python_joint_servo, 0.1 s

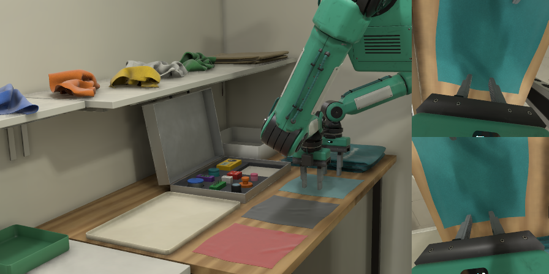R joints -12 51 -30 110 40 -70 -53, 323 -348 26, -1 7 -100, 100 -3 -1, 40. L joints 30 -5 -85 77 29 -82 -10, 334 -182 25, 0 -7 -100, -100 2 -1, 40. Torso joints 843. Base. Camera -279 1518 585, 50 -84 -21, -87 -50 -4
right.servo_j([-0.205, 0.891, -0.517, 1.918, 0.698, -1.217, -0.933])
right.gripper.move(0.040)
left.servo_j([0.516, -0.083, -1.478, 1.351, 0.512, -1.423, -0.169])
left.gripper.move(0.040)
torso.move(0.843)
base.move(0.000, 0.000, 0.000)

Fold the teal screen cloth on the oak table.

right.servo_j([-0.195, 0.878, -0.525, 1.896, 0.692, -1.210, -0.942])
left.servo_j([0.508, -0.087, -1.484, 1.333, 0.505, -1.406, -0.170])
